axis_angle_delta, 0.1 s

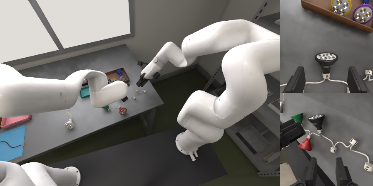R 444 -166 109, -18 69 -70, 38 -60 -70, 29. L 413 -16 88, 54 1 -84, 40 -88 25, 63. Camera -32 -20 696, 56 -16 -81, -27 -96 0

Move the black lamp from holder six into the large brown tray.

right position: 0.0 0.0 0.0; rotation: 0.15 -0.05 0.99 0.1
left position: 0.8 0.0 -1.3; rotation: 0.33 0.89 -0.31 0.1
